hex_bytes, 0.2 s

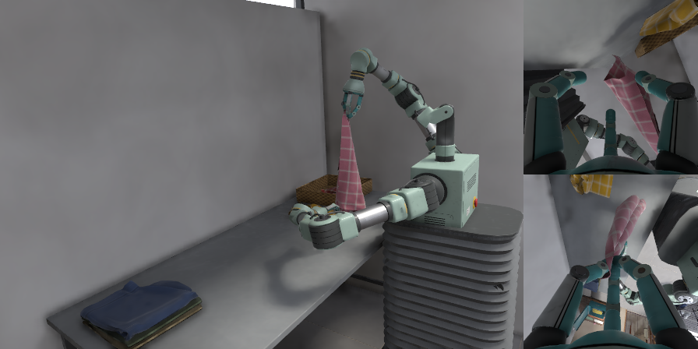R 363 166 1674, -28 96 -1, 50 14 -85, 0, tips 0 -5 147, 9 4 149, 2 5 144. L 243 587 1526, 58 37 73, -78 0 62, 79, tips 0 48 147, 41 -24 146, -41 -24 146. Base. Camera 1492, -2 24 97, 100 8 0

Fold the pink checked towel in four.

7E27FB7E68097C17159BA800800800800800800800800800800800800800800800708800800800800800800800800800800800800
